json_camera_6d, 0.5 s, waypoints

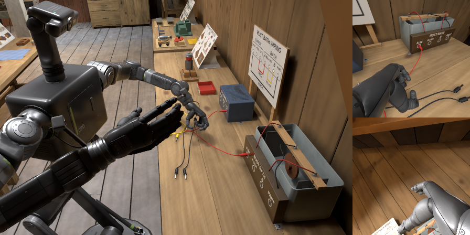R -49 -23 618, 49 -56 67, 75 -12 -65, 96, tips 15 -12 123, 21 106 124, 4 106 125, -13 107 122, -28 104 102. L 93 65 1270, -14 99 -3, -99 -14 1, 16, tips 17 -25 106, 17 -68 107, 6 -43 74, -10 -40 66, -22 -39 60. Base. Camera 840, -3 -84 -55
{"right": {"position": [-0.049, -0.023, 0.618], "rotation": [-0.443, -0.819, -0.365, 0.752, -0.118, -0.648], "gripper": 0.096, "thumb": [0.015, -0.012, 0.123], "index": [0.021, 0.106, 0.124], "middle": [0.004, 0.106, 0.125], "ring": [-0.013, 0.107, 0.122], "little": [-0.028, 0.104, 0.102]}, "left": {"position": [0.093, 0.065, 1.270], "rotation": [-0.001, -0.034, -0.999, -0.990, -0.143, 0.006], "gripper": 0.016, "thumb": [0.017, -0.025, 0.106], "index": [0.017, -0.068, 0.107], "middle": [0.006, -0.043, 0.074], "ring": [-0.010, -0.040, 0.066], "little": [-0.022, -0.039, 0.060]}, "base": [0.000, 0.000, 0.000]}

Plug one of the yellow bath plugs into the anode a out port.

{"right": {"position": [-0.049, -0.023, 0.618], "rotation": [-0.442, -0.819, -0.366, 0.752, -0.117, -0.648], "gripper": 0.096, "thumb": [0.015, -0.012, 0.123], "index": [0.021, 0.106, 0.124], "middle": [0.004, 0.106, 0.125], "ring": [-0.013, 0.107, 0.122], "little": [-0.028, 0.104, 0.102]}, "left": {"position": [0.043, 0.035, 1.327], "rotation": [-0.541, -0.011, -0.841, -0.789, -0.339, 0.512], "gripper": 0.016, "thumb": [0.017, -0.025, 0.106], "index": [0.017, -0.068, 0.107], "middle": [0.006, -0.043, 0.074], "ring": [-0.010, -0.040, 0.066], "little": [-0.021, -0.039, 0.060]}, "base": [0.000, 0.000, 0.000]}
